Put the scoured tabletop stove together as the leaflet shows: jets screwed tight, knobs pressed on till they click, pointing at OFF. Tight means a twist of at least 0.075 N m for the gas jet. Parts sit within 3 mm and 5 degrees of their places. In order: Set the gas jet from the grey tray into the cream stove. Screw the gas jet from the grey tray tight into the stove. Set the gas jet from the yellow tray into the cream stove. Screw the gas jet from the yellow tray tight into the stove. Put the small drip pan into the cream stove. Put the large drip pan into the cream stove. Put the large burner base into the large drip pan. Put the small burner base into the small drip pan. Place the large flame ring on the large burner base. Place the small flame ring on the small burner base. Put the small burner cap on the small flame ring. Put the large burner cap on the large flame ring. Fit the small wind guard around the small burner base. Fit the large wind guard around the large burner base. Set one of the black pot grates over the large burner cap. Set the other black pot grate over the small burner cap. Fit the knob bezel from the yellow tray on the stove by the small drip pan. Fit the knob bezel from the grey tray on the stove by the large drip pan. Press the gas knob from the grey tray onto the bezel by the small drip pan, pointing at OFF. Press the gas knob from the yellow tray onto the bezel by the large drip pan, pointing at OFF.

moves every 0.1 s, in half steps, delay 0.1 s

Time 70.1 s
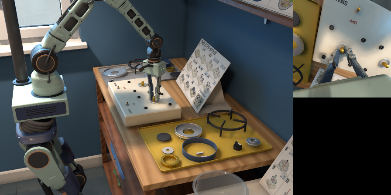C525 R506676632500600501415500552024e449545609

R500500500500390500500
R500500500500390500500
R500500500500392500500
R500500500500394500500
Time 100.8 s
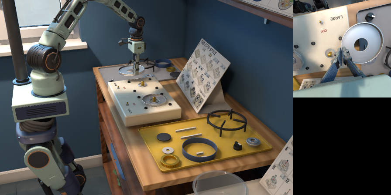C525 R483669691496600500462498593003e432551642

R556490406
R556498406500498503500
R549506417500496503500
R535518441498496501500
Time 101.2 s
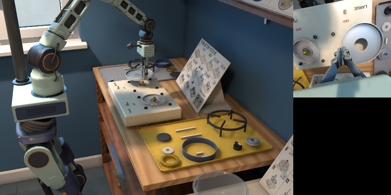C525 R495668671494600500460498592003e438548633

R519526467
R507524487
R502516496
R500506500
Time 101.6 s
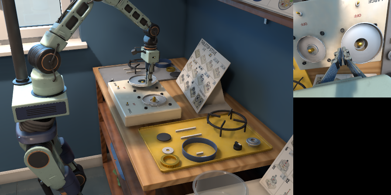C525 R499672664494600499459499591003e442549630

hold
hold
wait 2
R499510498503500500500
R499520498504500502500
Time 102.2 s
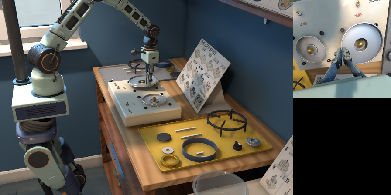C525 R499673664495600499459499591003e443550630

R500520497
R502512499
R500510500
R500510500
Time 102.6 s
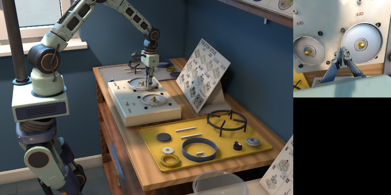C525 R499677664494600500459497591003e444551630

R500506500
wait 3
R500500500
hold
hold
R500500500500500500510
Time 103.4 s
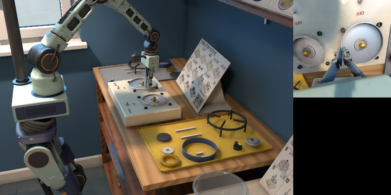C525 R499678664494600500459497591003e445552631

R500500500500500500508
hold
hold
hold
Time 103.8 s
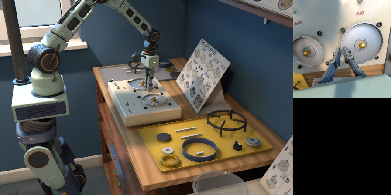C525 R499678664494600500459497591014e445552631

hold
R500472503
R498448514500498500540
R499448550502484493540
R502470586506468488540
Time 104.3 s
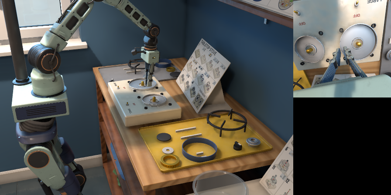C525 R499671666494600501457497590016e443550630

R501488607509462485540
R501500610509464485540
R501506610512462486540
R501512612513458487529
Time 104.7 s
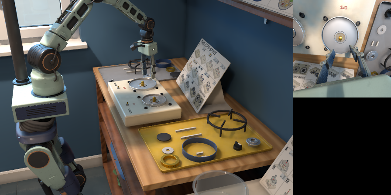C525 R499669689504600506434498575066e440552635

R503516608513460487500
R501518610516460487500
R501520607517462489500
R503522606517462489500
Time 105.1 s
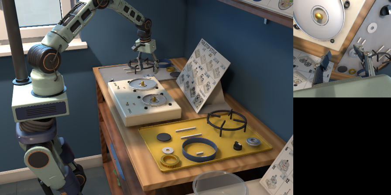C525 R500672713509598518414499550088e442560642

R502530601517464492500
R500536590515470493500
R503536567512478496500
R501532546509486498500
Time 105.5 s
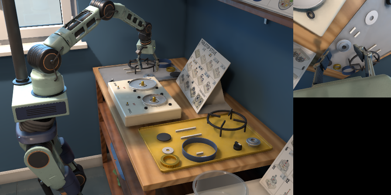C525 R500679734508595530404500527088e447573648

R501522520506494498500
R501514507
R502506499
R502504499500500500500
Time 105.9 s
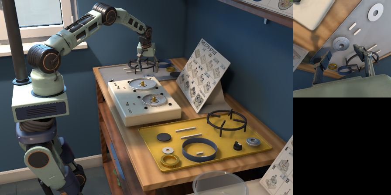C525 R500683739508594533403500523088e449580651

hold
hold
hold
R500518500
R500536503
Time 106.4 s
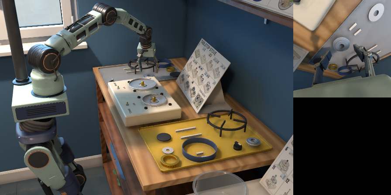C525 R500684738508594533403500523088e449580651

R500542503
R501532502
R500522500
R500514500
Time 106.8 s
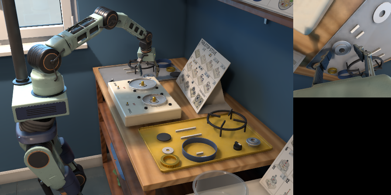C525 R500691739508594533403500523088e450585652

hold
hold
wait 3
R500500500500500500460
R500500500500500500460
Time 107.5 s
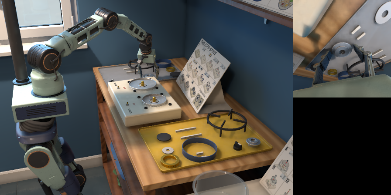C525 R500693739508594533403500523088e450586652

R500500500500500500460
R500500500500500500460
R500500500500500500490
R500500500500500500490
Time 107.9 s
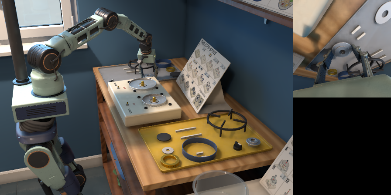C525 R500693739508594533403500523073e450586652

R500500500500500500490
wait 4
R498476491
R495448478500504500500
R494428454500512500500
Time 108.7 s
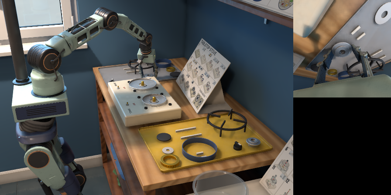C525 R500692738508594533403500523073e450584652

R489430432498518501500
R488434418500522503500
R486442409498522501500e462408453
R486454403498522501500e458418454
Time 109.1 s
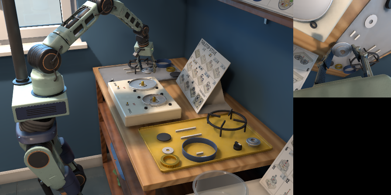C525 R498676725512594533406500535073e445563643

R484464400498524501500e460426453
R484474397498528501500
R484480397498528501500
R482484399498526501500
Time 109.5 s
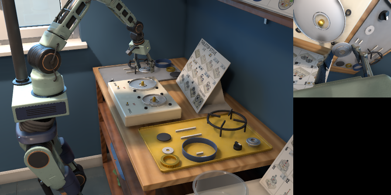C525 R494668703518594530415500552073e436546632

R486488406498524501500
R489498426497520503500
R493508449497514503500
R498512476
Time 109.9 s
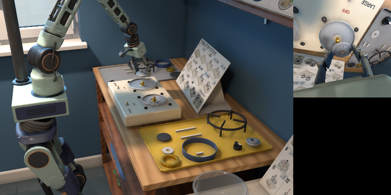C525 R491665683523594526425499566073e430537623

R499510493
hold
R498502501
hold
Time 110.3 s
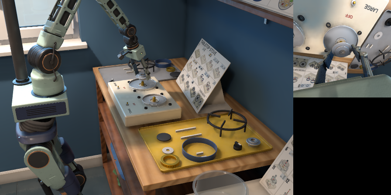C525 R491668680523594525427500568073e429537623

hold
hold
R500508500498500501500
R500514500494500505500
R501520502491500508500
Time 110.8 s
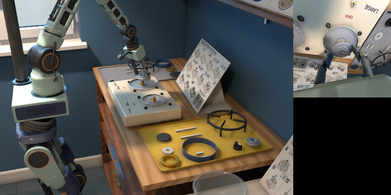C525 R490669680522595524427500568073e430538624

R501520502491500508500
R500520500494500505500
R500518500495500504500
R499516498
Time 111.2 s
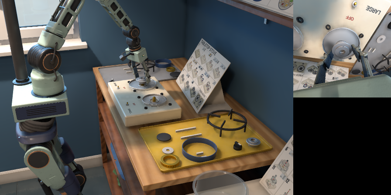C525 R491673680517597518427500568073e432541628

R501510502500500503500
R503506503
R507502505
R503502503500500497500
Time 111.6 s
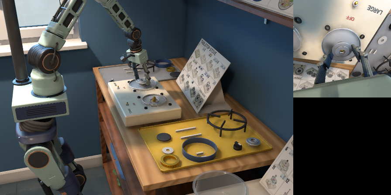C525 R491676681515597517427499568073e434543629

R500502500503500495500
R499504498508500494500
R497504497509500492500
R497506497509500492500
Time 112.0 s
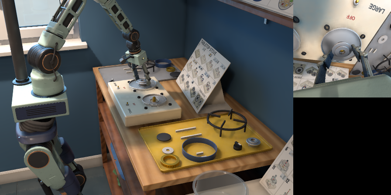C525 R491676680519596521427500568073e434543629

R495506497508500494500
hold
hold
hold
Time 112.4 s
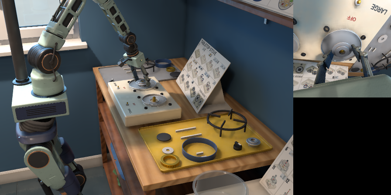C525 R490677680523594525427500568073e434542627

R500502500500500500500
hold
hold
R500502500500500500513
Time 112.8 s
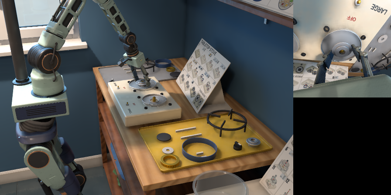C525 R490677680523594525427500568073e434542627

hold
hold
hold
hold
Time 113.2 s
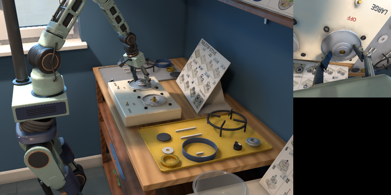C525 R490677680523594525427500568086e434542627

hold
R502472499
R508448494498498501488
R529450469494488505500
R554472443488476510500
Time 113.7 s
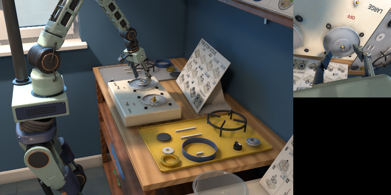C525 R491670679522594525426500567082e432539624

R570490428486472511500
R574500423488472510500
R575506421483466511500
R575508421478462510500
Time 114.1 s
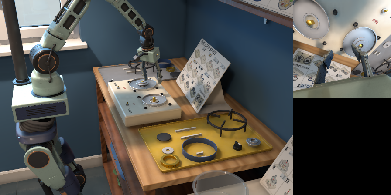C525 R506668663510598518413500550074e442541614

R575508421476462509500
R575508421479464506500
R575508421478466505500
R575508421478466502500
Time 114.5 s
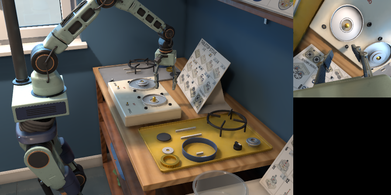C525 R523669646500600504403499523074e455551611

R577508423477466500500
R575508421479468499500
R577508423479468499500
R577506423478466498500
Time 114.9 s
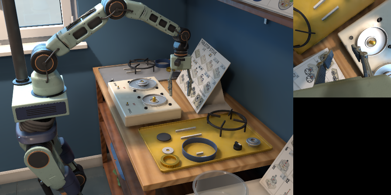C525 R540671628500599487400499498074e465563610

R575506424478466495500
R577506423479466494500
R577506423481466492500
R577508423480466491500
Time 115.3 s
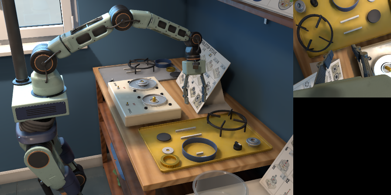C525 R556672611507596473404499472074e471574608

R578506424480466488500
R579506423480466488500
R578506424482466487500
R579506423483464485500
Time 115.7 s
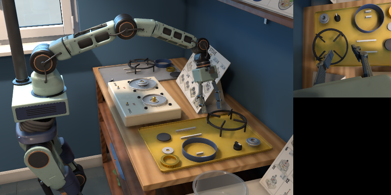C525 R573674594522590462414499448074e476583605

R578506427483464483500
R578506427482464481500
R579506426483464483500
R578506427489468483500
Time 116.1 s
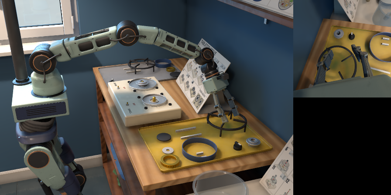C525 R590675577542581459431499427074e478588599

R574514433491470482500
R566522439491470482500
R552528456494476487500
R533526474497486490500
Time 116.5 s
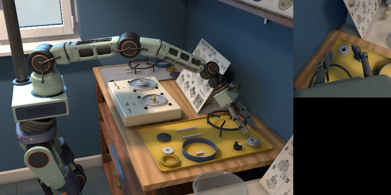C525 R605679562558573464449499414074e481597589

R517520489
R507514499500498497500
hold
hold
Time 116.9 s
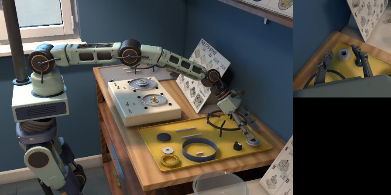C525 R608683560562571466452500412074e482604586

hold
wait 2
R503516495500484500500
R507532492500472500500
R505540491500480500500
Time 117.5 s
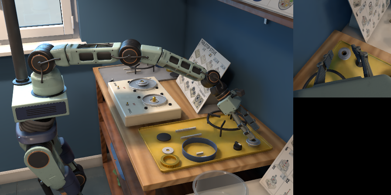C525 R608684560563571469457500410074e482604584

R502538499
R501526502
R500516500
hold
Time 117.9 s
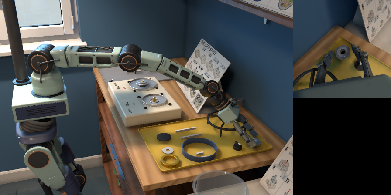C525 R609692559566571475465499406074e482609580

hold
hold
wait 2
R500500500500500500460
R500500500500500500460
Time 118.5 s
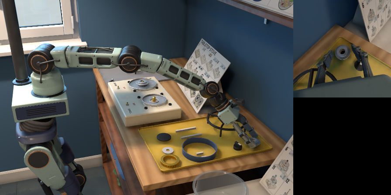C525 R609693559566571475465500406074e482610580

R500500500500500500460
R500500500500500500460
R500500500502500499490
R500500500500500500490
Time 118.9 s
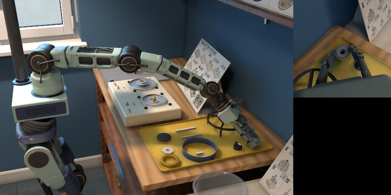C525 R609693559566571475465500406058e482610580

R500500500500500500490
hold
hold
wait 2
R500474500
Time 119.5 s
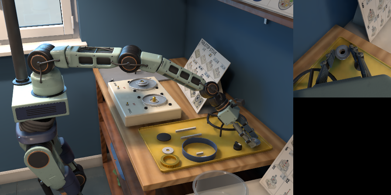C525 R609693558566571475465500406058e482609580

R498446504
R478426518
R452430533500498500500
R434448548
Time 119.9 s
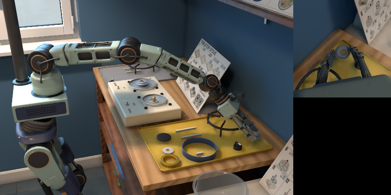C525 R607683560567570475465500406058e481597582

R418470558500498503500
R412484563500498503500
R411486562500498503500
R411488562500498503500
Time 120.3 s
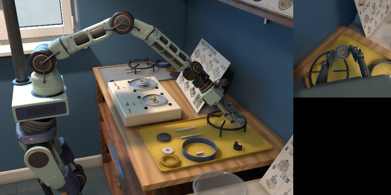C525 R591675572568570477467501405058e473574598

R412490563
R414492562498498501500
R412490563
R411490562498498501500e432478585
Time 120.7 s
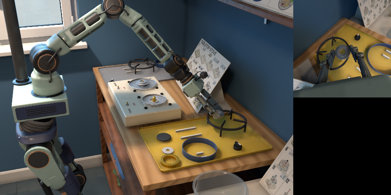C525 R571672585568571479469501405058e461565622

R412492563498496501500e431478574
R414494562
R413492565498498501500
R413490565498496501500
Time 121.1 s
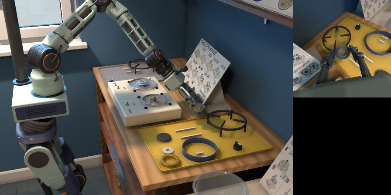C525 R552670598568571480471500404058e446560639

R414492562
R414492562500498500500
R413492565500496500500
R415490563
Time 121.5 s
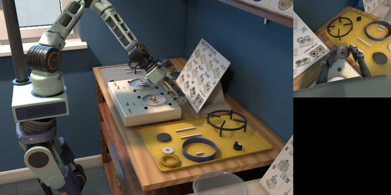C525 R533668612568571482474501404058e427557652

R413492565498496501500
R415492561
R426494555500498500500
R441500542500498500500
